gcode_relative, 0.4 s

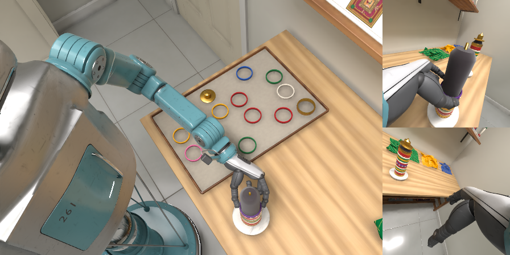R 526 -316 306, 0 0 -100, 99 15 0, 96, tips 15 -12 123, 21 106 124, 4 106 125. L 434 181 129, 29 -74 -60, -93 -36 0, 37, tips 15 -11 125, 15 -80 125, 6 -45 65. Base. Camera 536 -84 1119, -31 38 -87, 91 38 -15

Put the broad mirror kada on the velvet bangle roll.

T2 G91 G1 X0.0 Y0.0 Z0.0 A0.0 B0.0 C0.0 S36.0
T2 M100 (thumb) -1.2 7.1 0.2
T2 M100 (index) -0.5 -7.0 0.8
